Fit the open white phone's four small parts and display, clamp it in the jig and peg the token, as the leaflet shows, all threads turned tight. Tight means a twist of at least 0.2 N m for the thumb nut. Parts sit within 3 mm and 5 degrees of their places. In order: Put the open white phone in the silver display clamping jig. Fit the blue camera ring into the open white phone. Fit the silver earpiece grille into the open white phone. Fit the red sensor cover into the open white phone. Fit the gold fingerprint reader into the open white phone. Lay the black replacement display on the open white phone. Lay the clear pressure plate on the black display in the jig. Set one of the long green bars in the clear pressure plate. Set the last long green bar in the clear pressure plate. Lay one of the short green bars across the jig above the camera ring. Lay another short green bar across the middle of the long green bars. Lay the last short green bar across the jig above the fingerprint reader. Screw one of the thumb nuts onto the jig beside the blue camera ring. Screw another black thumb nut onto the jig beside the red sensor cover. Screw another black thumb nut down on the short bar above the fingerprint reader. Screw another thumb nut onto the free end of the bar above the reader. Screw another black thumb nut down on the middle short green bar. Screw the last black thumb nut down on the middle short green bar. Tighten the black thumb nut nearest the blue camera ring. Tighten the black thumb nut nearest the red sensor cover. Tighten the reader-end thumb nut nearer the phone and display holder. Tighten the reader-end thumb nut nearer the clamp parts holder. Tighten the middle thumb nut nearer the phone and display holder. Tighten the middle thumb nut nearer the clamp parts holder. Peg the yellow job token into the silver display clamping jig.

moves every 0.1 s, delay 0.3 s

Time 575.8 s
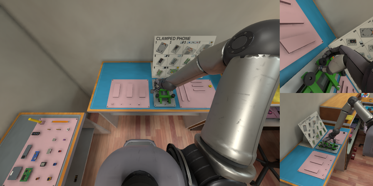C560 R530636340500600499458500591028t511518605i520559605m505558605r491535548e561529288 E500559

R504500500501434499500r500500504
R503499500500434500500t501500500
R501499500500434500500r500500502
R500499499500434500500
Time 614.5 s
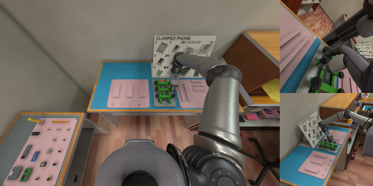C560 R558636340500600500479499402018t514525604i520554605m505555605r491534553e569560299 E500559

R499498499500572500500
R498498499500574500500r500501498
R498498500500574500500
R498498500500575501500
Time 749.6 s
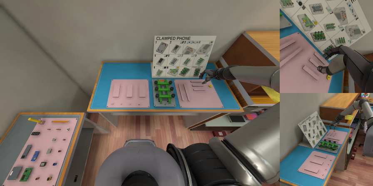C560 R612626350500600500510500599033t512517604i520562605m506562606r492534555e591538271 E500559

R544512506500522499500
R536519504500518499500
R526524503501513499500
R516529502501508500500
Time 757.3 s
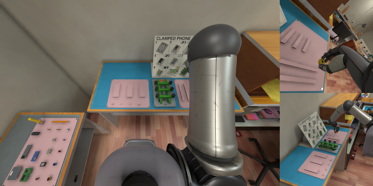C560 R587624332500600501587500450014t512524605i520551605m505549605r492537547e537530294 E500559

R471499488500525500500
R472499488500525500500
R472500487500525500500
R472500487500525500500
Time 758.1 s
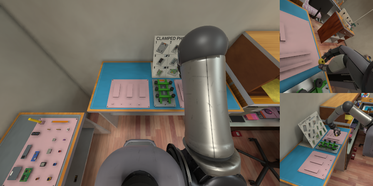C560 R570624324501600501546500411014t512524605i520551605m505549605r492537547e532531294 E500559

R472499488500525500500
R472499487500525500500
R472499487500525500500
R472499487500525500500
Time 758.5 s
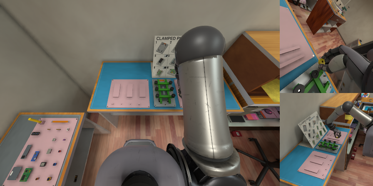C560 R561624320501600501519501402014t512524605i520551605m505549605r492537547e530531293 E500559

R472499487500525500500t500510497
R472502488501525501500
R474507489501524501500e493499498
R479514491500520500500e492505502
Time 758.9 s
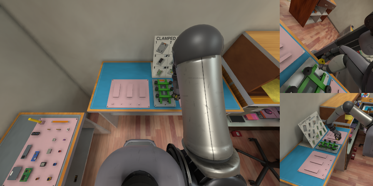C560 R553624317502600501494501400014t512524605i520551605m505549605r492537547e528529292 E500559

R485521493500514500500e493511506
R491526496
R496528497t502509498
R498527498
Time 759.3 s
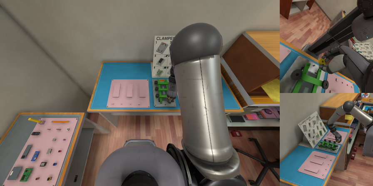C560 R545628313502600501468501405014t511524604i520551605m505550605r492537547e526530292 E500559

R499524499
R499518499
hold
hold
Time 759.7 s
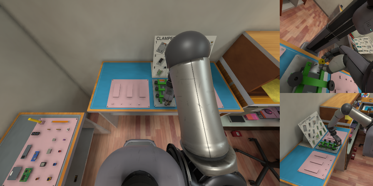C560 R544636313502600501465501406014t511524604i520551605m505550605r492537547e526536295 E500559

hold
hold
hold
hold
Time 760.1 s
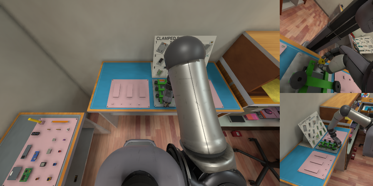C560 R544640313502600501465501406014t512524604i520551605m505550605r492537547e527537296 E500559

R499499500
R498500501
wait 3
Rt503509498
hold
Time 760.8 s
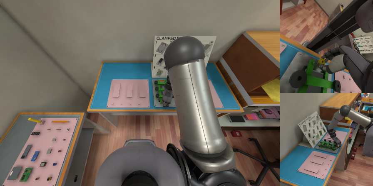C560 R544640313502600501465501406014t512524604i520551605m505550605r492537547e526538297 E500559

hold
R499500500499500500500
R499501500498500500500
R499504500
R499507500
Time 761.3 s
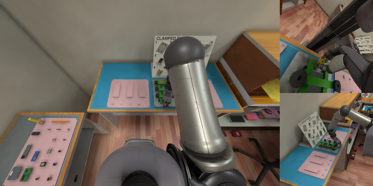C560 R544640313502600501465501406014t513524604i520551605m505549605r492537547e526538297 E500559

R499510499
R499511499
hold
hold
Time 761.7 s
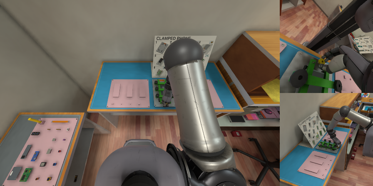C560 R543641313501600499465500406014t513524604i520552605m505549605r492537547e527540298 E500559

hold
hold
Rt500507498i499495498m500498499
Rt500502500i500498500m500499500
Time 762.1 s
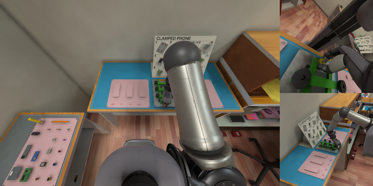C560 R543644313501600499465499406014t513524604i520551605m505549605r492537547e527541298 E500559

Rt500499500i500501500m500501500
Rt500498500i500502500m500502500
Rt501497500i500504500m500504500
Rt501497500i500504500m500504500
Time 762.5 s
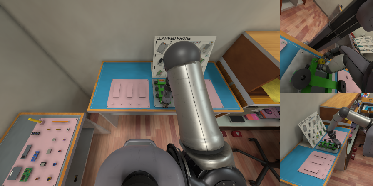C560 R543644313501600499465500406016t512523605i520552606m505549605r492537547e527541299 E500559

R499493499t500499500i500504500m500506500r500499502
R499486499t500501500r500499504
R499475499r500499504
R500467499r500499505e491480487
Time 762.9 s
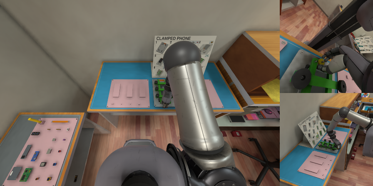C560 R543644313501600499465500406023t513520605i520556606m505554605r492537547e527541298 E500559

R501461499r500499504e491478485
R502459499r500499504e493478484
R509461499r500499502e499479486
R517464500e505482489
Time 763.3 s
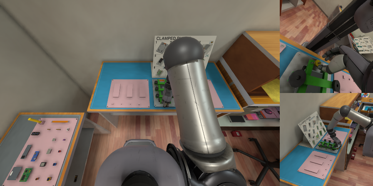C560 R543636313502600499465500406024t513521605i520558606m505557605r492535553e525535295 E500559

R528471499e513487494
R537478499e519492498
R542484499e523496501
R543488499e524499503
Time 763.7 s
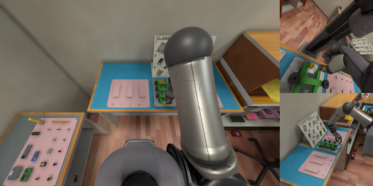C560 R548623313501600499465500406024t513521605i520558606m505557605r492534555e526529291 E500559

R536491499e520500503
R528494499500500499500e515501503
R516496499e509501502
hold
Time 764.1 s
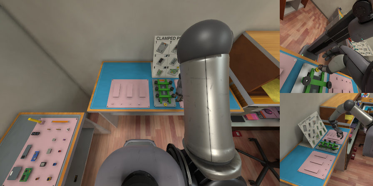C560 R561618313501600499465499406024t513521605i520558606m505557605r492534555e533528291 E500559

hold
hold
R499499500
hold
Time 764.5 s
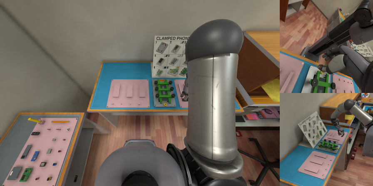C560 R566617313502600499465500406024t513521605i520558606m505557605r492534555e535528291 E500559

hold
hold
hold
hold
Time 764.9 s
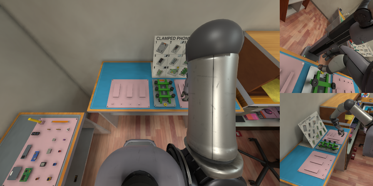C560 R566617313502600499465500406024t513521605i520558606m505557605r492534555e535528292 E500559

hold
hold
hold
hold
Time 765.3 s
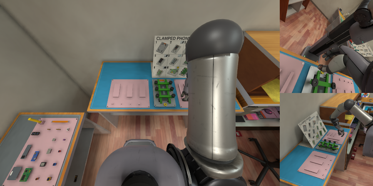C560 R566617313502600499465500406024t513521605i520558606m505557605r492534555e535528292 E500559

done
